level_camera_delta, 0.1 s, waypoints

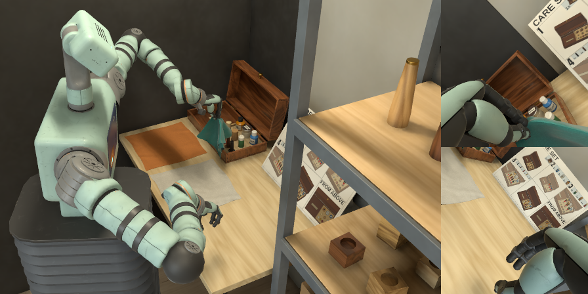R -35 1076 1081, 0 100 1, 80 0 60, 26, tips 13 20 104, 18 59 105, 3 59 105. L -7 988 1554, 18 97 16, -73 24 -64, 0, tips 12 -30 105, 18 -40 105, 4 -40 105. Base. Camera 1218, 0 59 81, 100 0 0

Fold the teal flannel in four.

R499500500500500500499t500500500i500500500m501501500 L475501555503479497500t504469486i498517492m500508495 B500500500
